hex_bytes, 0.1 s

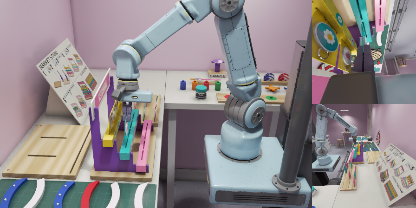R -92 491 920, -5 97 -25, 100 4 -6, 1. Base. Camera 1498, 0 44 90, 100 0 0

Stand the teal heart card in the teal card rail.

7FB81A80F800800800FFF800800800
